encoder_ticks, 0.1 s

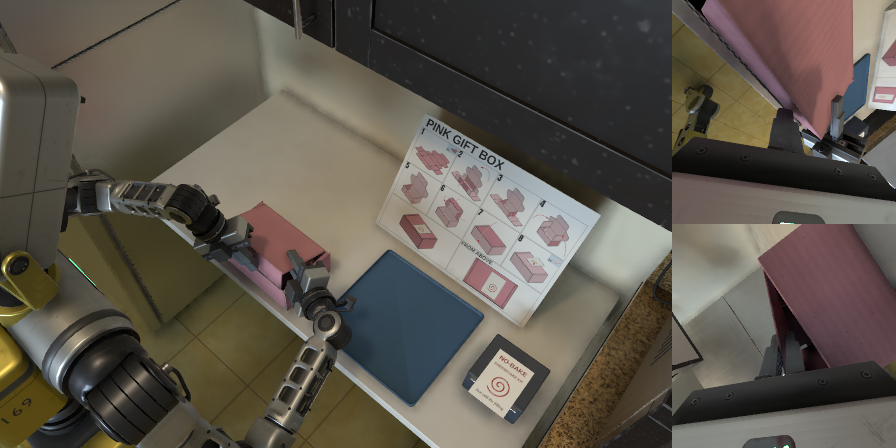R joints 6 21 -10 99 93 -58 39, 460 -81 909, 38 91 -17, -38 -1 -93, 7. L joints 44 22 -61 116 45 -84 115, 391 -30 911, 26 -43 -86, 59 -64 50, 0. Torso joints 432. Base. Camera 42 -587 1904, 44 40 -80, 67 -75 0
2118,2282,1938,3170,3109,1383,2490,7,2551,2295,1358,3371,2561,1092,3358,0,432,0,0,2048

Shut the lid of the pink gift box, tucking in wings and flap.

2099,2263,1952,3150,3139,1380,2385,1,2561,2297,1372,3411,2576,1052,3386,2,432,0,0,2048
